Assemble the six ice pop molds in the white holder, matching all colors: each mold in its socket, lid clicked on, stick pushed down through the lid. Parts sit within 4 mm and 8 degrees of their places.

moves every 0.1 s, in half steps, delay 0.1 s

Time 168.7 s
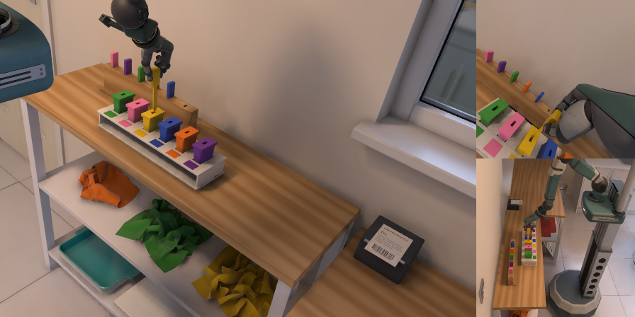C536 R465633515494599509560496580008t516532624i518565625m507545563e446496470

R500514500
R499516498t507524491
R499516498t510523491
R502512499t512523491
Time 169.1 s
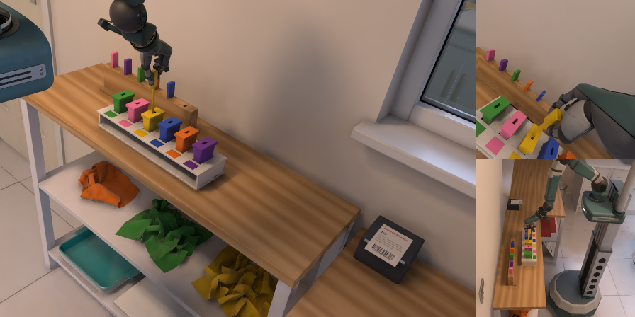C536 R465635515494599509560496580005t510534623i523564625m507545563e447498472

R504512499498496499500
R505516496494494495500t512524490i497475489
hold
R504508499
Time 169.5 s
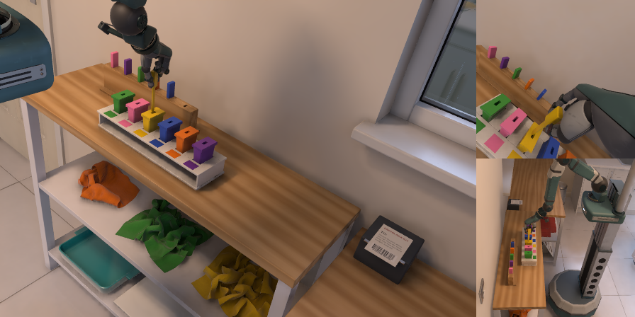C536 R466637514496600507558497582005t513534623i527563625m507545563e448499472

Rt511524490i491475488
Rt513523490i490474487
R500502500
R504488501t514524490i494473488
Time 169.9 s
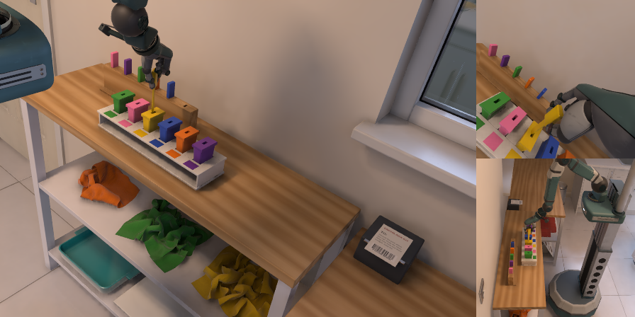C536 R466637514496600507558497582007t516533624i523564625m507545563e448499472

R510476505501504502500i499475490
R526482517502510506500t503527489i500477490
R538498528502516508500t498527490i498476490
R538508528502514508500i495474489
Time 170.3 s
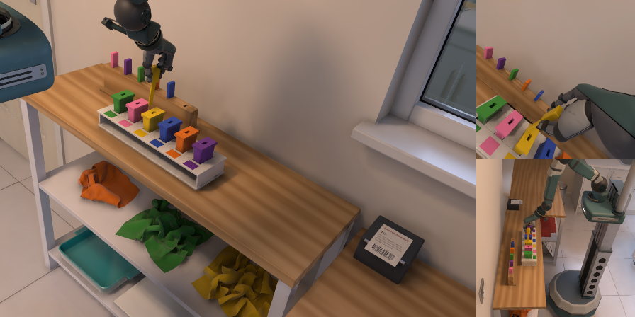C536 R469634517493599508562498579008t527531624i521564625m507545563e448498470

R529508520502510506500t498525490i500476490
R516504510
hold
Rt497524491i504478492
